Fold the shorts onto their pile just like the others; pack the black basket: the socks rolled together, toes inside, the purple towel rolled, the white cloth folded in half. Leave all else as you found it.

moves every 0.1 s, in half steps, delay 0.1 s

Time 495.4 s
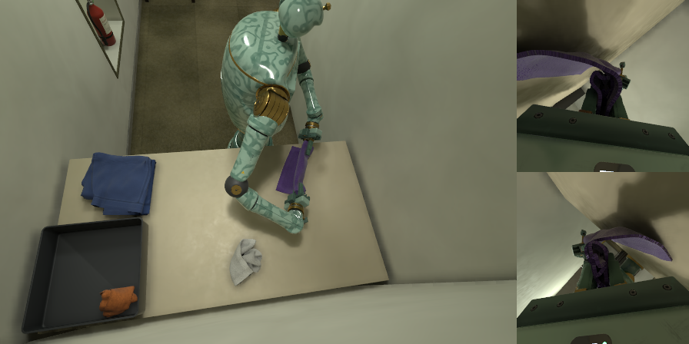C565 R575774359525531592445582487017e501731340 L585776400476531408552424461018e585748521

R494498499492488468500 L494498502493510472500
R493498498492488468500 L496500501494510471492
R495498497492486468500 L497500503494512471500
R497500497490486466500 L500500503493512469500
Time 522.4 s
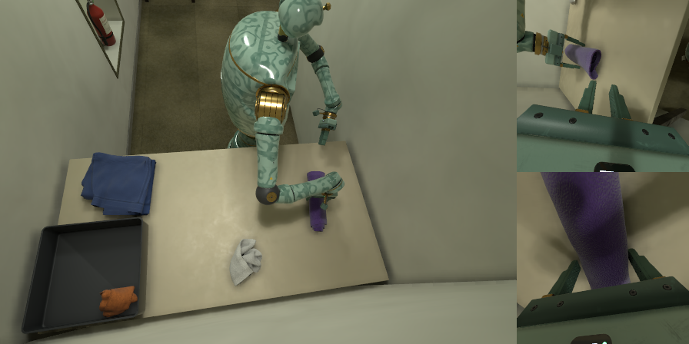C565 R601793348500600500400500504086e531730332 L609778417478552417493584554025e601735530

R500498503500500500496
hold
R500498500500500500496
hold
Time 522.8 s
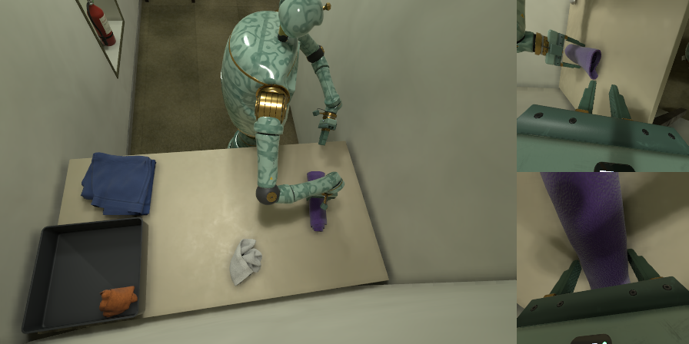C565 R601793349500600500400500504078e531730332 L609778417478552417493584554025e601735530

R500500500500500500496
hold
R498500501500500500497
hold
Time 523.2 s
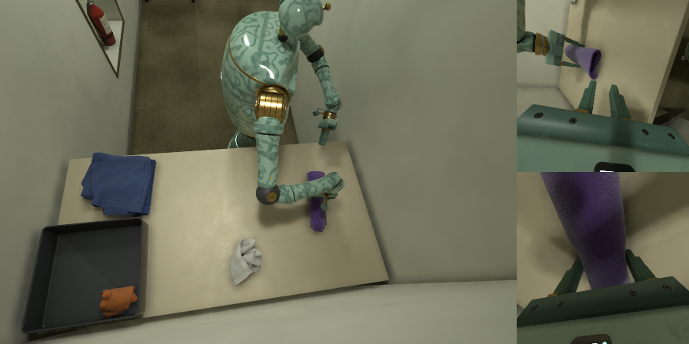C565 R601793349499600500400499504071e531730332 L609778417478552417493584554025e601735530

R500498500500500500496
hold
R500500500500500500496
hold
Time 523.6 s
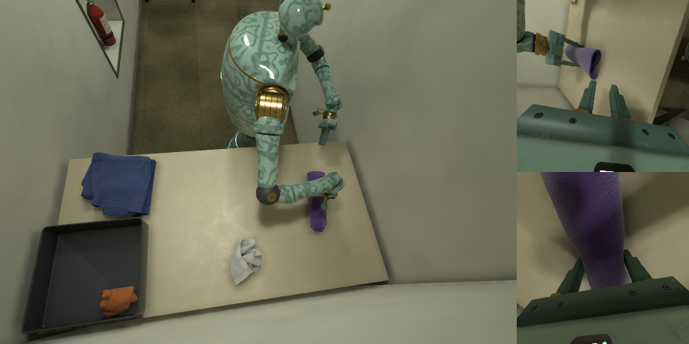C565 R601793349499600500400499504067e531730332 L609778417478552417493584554025e601735530

R498500501500500500496
hold
R499498498500500500497
hold
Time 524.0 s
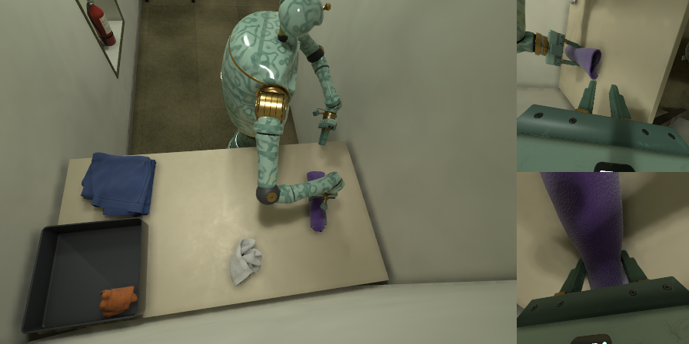C565 R601793349499600500400499504059e531730332 L609778417478552417493584554025e601735530

R500500500
R500500500500500500496
hold
R500498500500500500496
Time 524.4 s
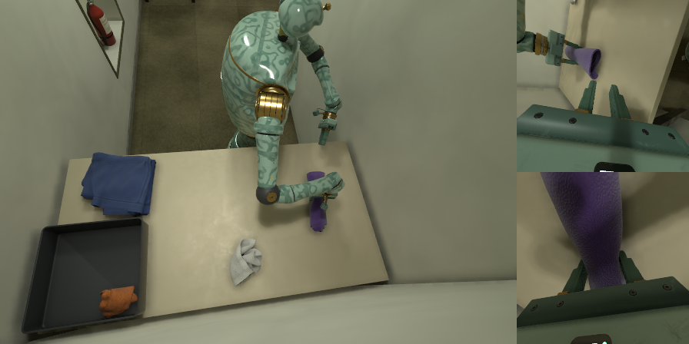C565 R601793348499600500400499504053e531730332 L609778417478552417493584554025e601735530

hold
R498500501500500500496
hold
hold
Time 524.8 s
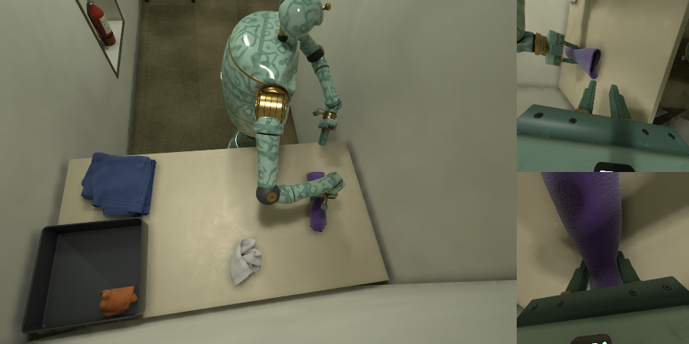C565 R601793348499600500400499504046e531730332 L609778417478552417493584554025e601735530

R500500500500500500496
hold
R500500500500500500496
hold
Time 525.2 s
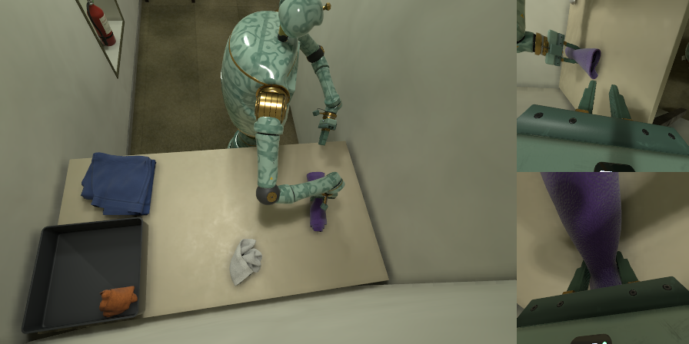C565 R601793348499600500400499504039e531730332 L609778417478552417493584554025e601735530

R500500500500500500496
hold
R498500501500500500496
hold
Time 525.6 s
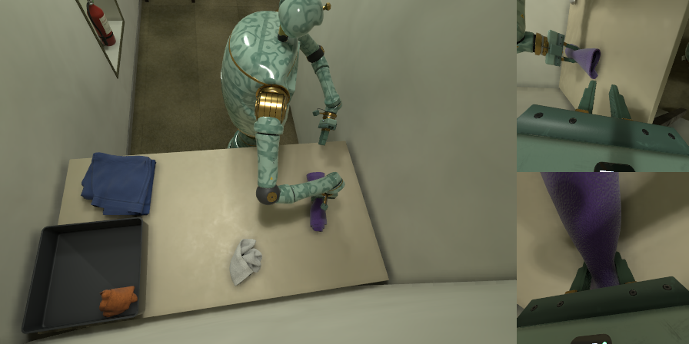C565 R601793348499600500400499504037e531730332 L609778417478552417493584554025e601735530

hold
R500498500500500500496
hold
R500500500500500500496
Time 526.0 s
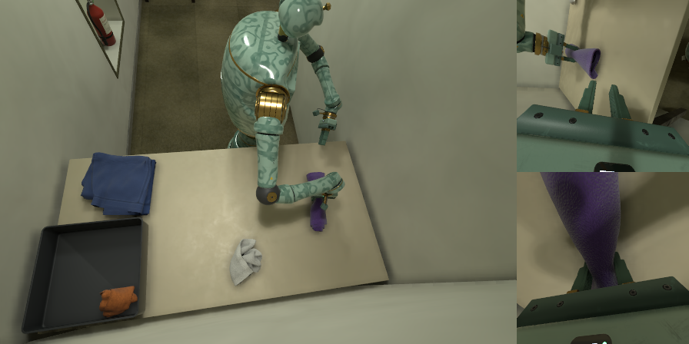C565 R601793348499600500400499504034e531730332 L609778417478552417493584554025e601735530

hold
R500500500500500500496
hold
R498500501500500500506
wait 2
R497480500
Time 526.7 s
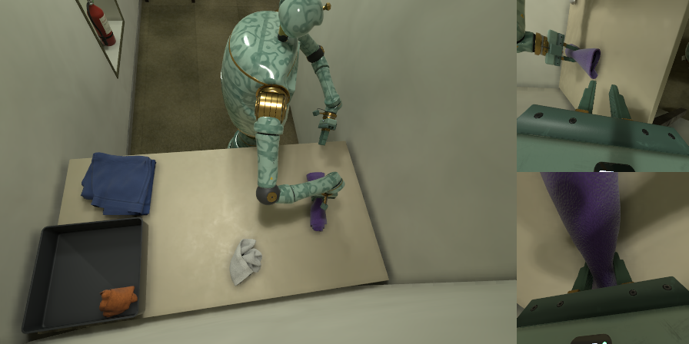C565 R601793349499600500400499504032e531730332 L609778417478552417493584554025e601735530

R497460500
R497452500500502497506e494480484
R494452502
R493456504500500500500
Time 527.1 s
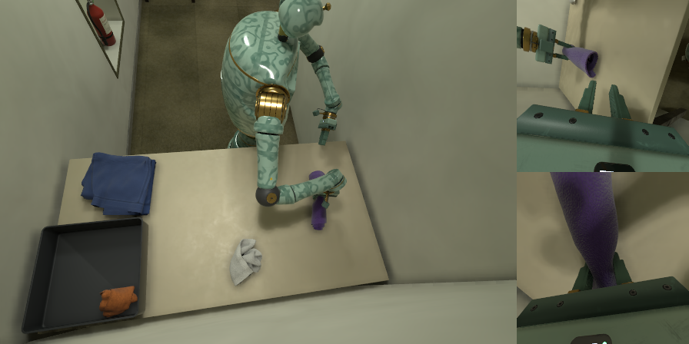C565 R601785349501600500400501505031e530727330 L609778417478552417493584554025e601735530

R494456502500496500500
R493458504500486500500
R491460505500476500500
R489462506501470502500
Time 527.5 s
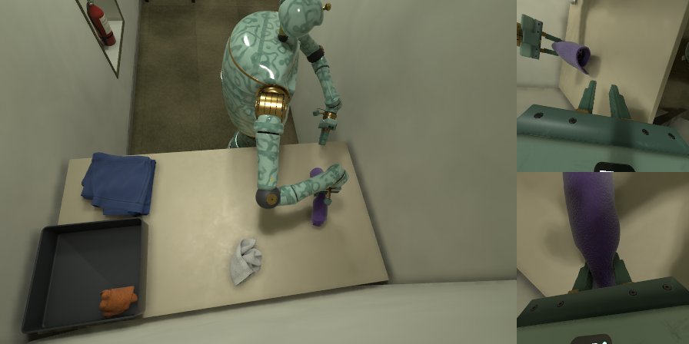C565 R599776349501600500400501498031e530721326 L609778417478552417493584554025e601735530

R488462507501468502506
R488464510500468500500e498482491
R488464510500470500506e496484493
R486466511500470500500
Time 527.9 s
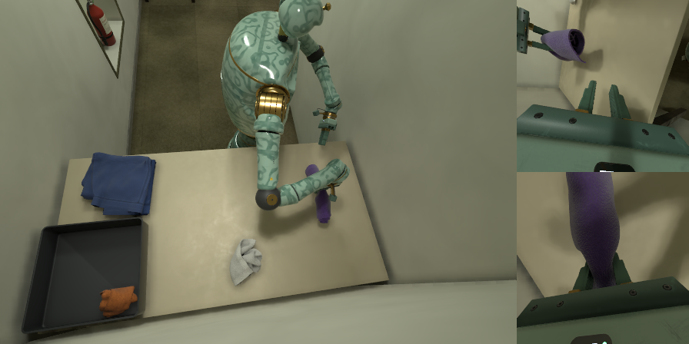C565 R597768351501600500403501474029e529716323 L609778417478552417493584554025e601735530

R485468513500468500506
R483470514500470500500
R485472513498472501506
R489482509500482503500
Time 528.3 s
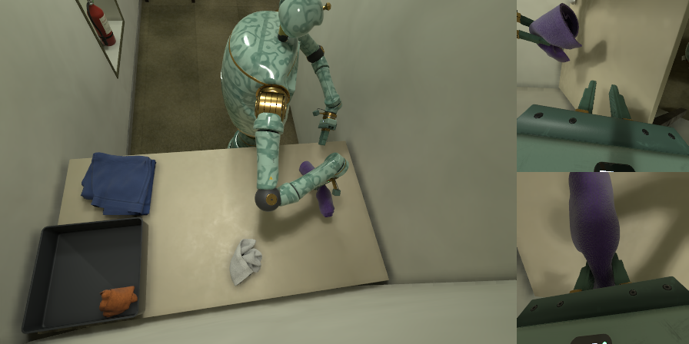C565 R593761354501600500413501451027e528710320 L609778417478552417493584554025e601734530

R495494504501494502506
hold
R499500498500500500506
hold
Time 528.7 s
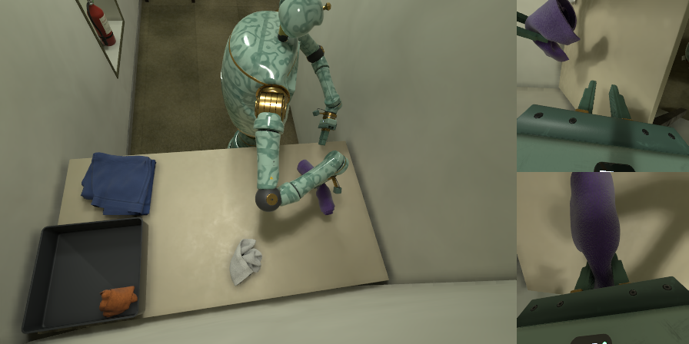C565 R592760355500600500414500448026e528710320 L609778417478552417493584554025e601734530

hold
hold
hold
hold
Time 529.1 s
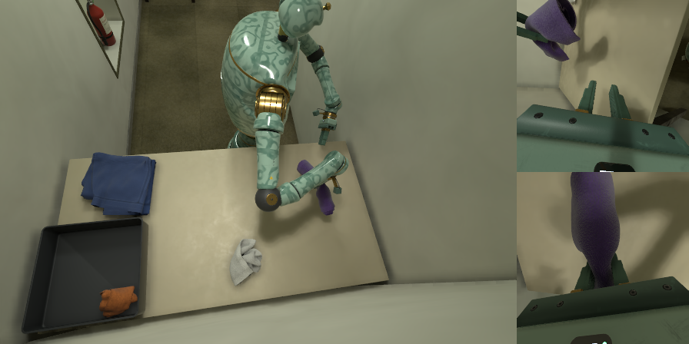C565 R592760354500600500414500448026e528709320 L609778417478552417493584554025e601734530

hold
hold
hold
hold
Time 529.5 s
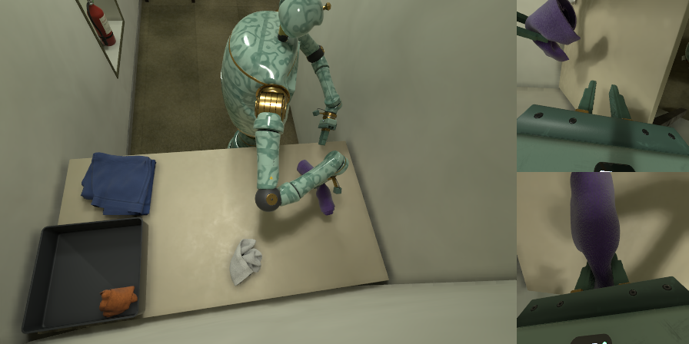C565 R592760354500600500414500448026e528709320 L609778417478552417493584554025e601734530

hold
hold
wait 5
R501492502e507470489 L500494500
R500480503e512424480 L500480500e480500498
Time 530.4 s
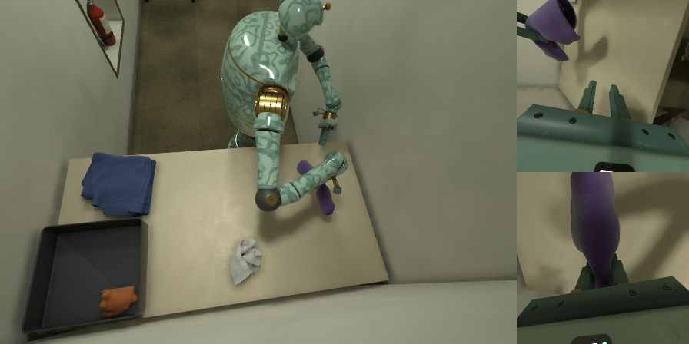C565 R592760355500600500414500448026e528709320 L609778417478552417493584554025e601734530

R499466498e509406482 L500466500e466494494
R497462500e504418489 L498462501e466486494
R497470500e503442495 L498472501e474486493
Re503470497 Le481500495
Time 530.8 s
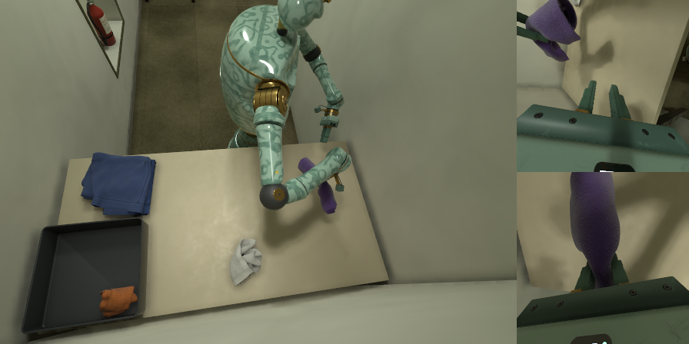C565 R592753354500600500414500448026e530693316 L609771417478552417493584554025e596733529

hold
L500500500
hold
hold
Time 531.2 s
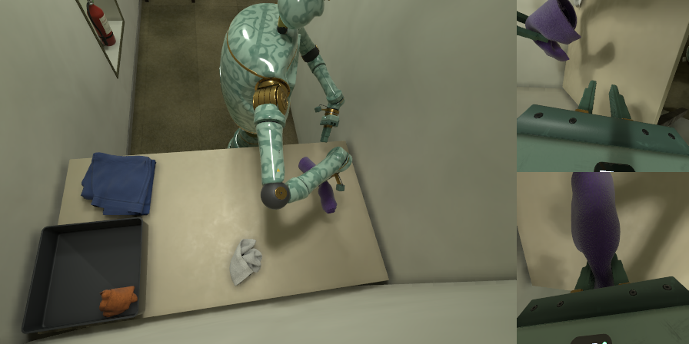C565 R592753354500600500414500448026e531689316 L609771417478552417493584554025e593733528

hold
B495499495
B484496486
B472493475
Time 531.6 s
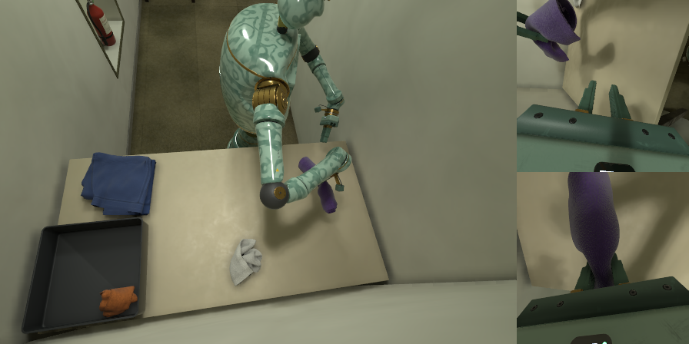C565 R591753354500600500414500449026e529689316 L608771416477552418493584554025e593733528

B462491465
B453490457
B447489453
R498498501500500500506 B445488450
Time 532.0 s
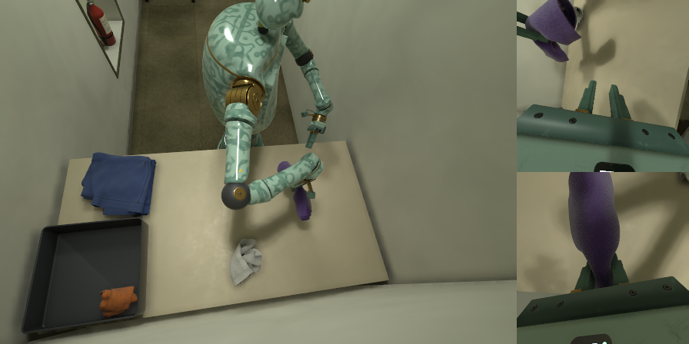C565 R555753345500600500408500460026e489689316 L581771405467552421500584555025e581733518

B445489450
B446489452
B452490456
B461491464
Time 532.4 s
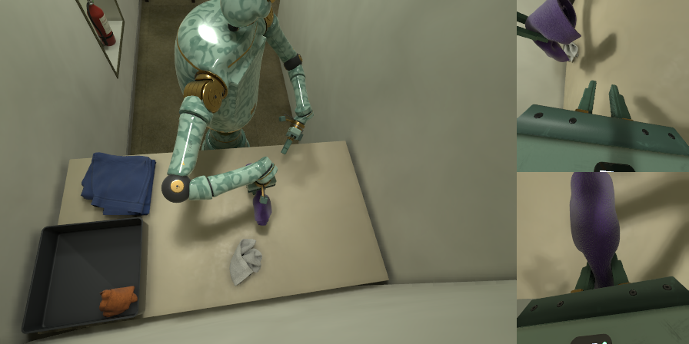C565 R520752342500600500404501472025e455689321 L553770398457552426508584554025e569733511

B470493473
R506500501498502501506 B481495483
B492498492
B497497496
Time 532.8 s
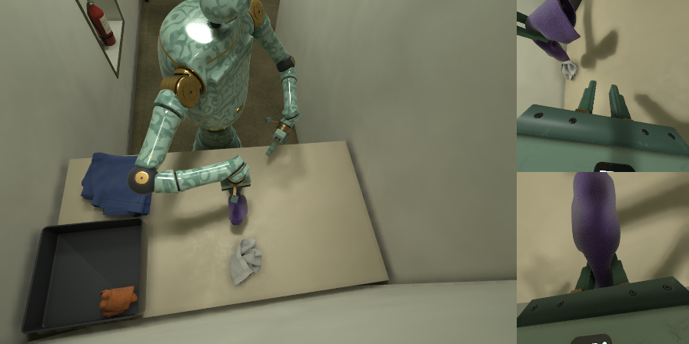C565 R499752342501600500402501480025e429689327 L536770395452552429512584554025e560733506

B495492492
B490486486
B486482480
B482477475
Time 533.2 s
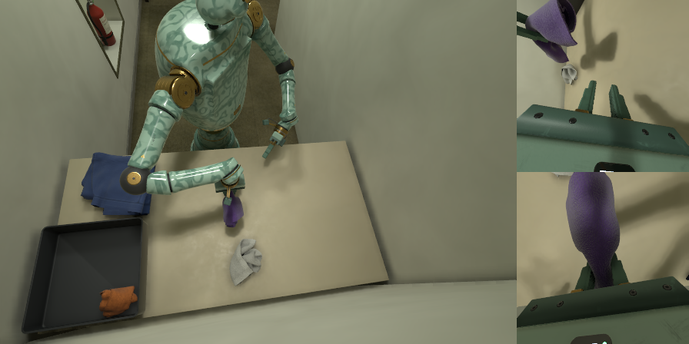C565 R492752339500600500402500483025e423690326 L531771391450552431513584553025e557733502

R500498500 B479473471
B477470468
B475468465
B473467463
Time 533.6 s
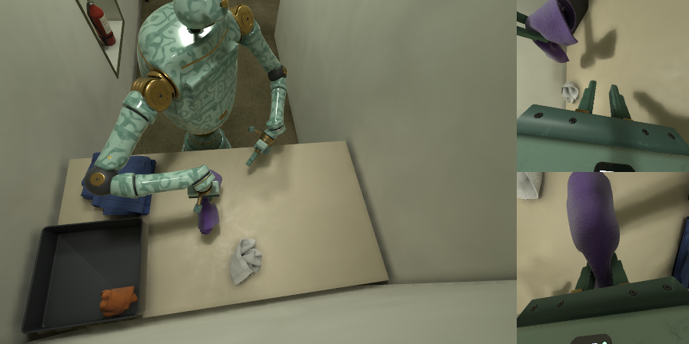C565 R468752332500600500400500492025e399689325 L511771380444552436518584552025e548733489

B473466463
B474466463
R501498502500502500506 B474467463
B475469465
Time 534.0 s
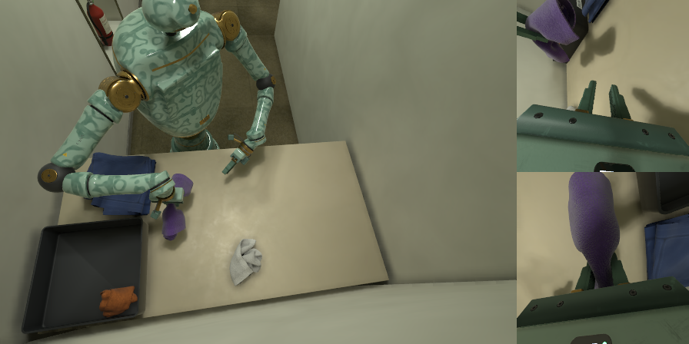C565 R436752326500600500400500503025e367689327 L484771369437552442524584550025e533733473

B477471469
R503498503500500500500 B480474472
B484478476
B487483481
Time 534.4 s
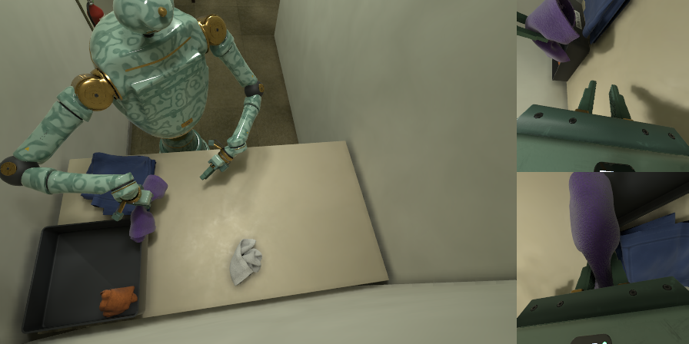C565 R407752324501600500401501513024e335689333 L459770362432552449529584547025e517733459

B491488487
R501498502 B495494493
hold
hold
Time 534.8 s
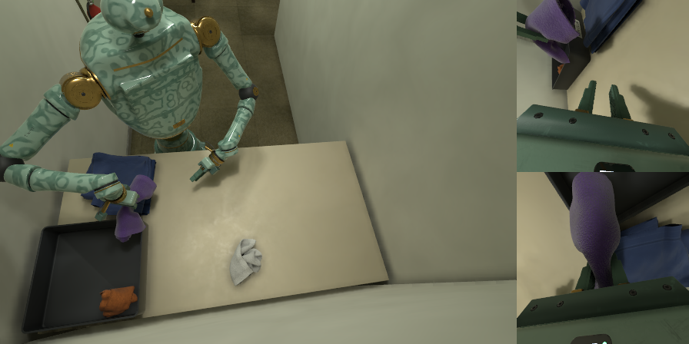C565 R400752324501600500401501516024e328689335 L453770361430552451530584546025e513733456

hold
hold
hold
hold
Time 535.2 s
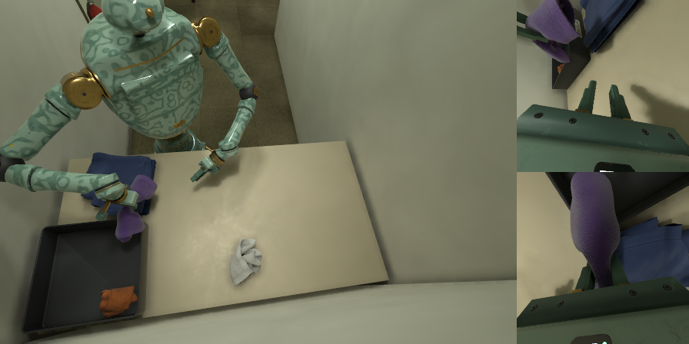C565 R400752324500600500401500515024e328689334 L453771361430552451530584546025e513733456

hold
hold
hold
hold
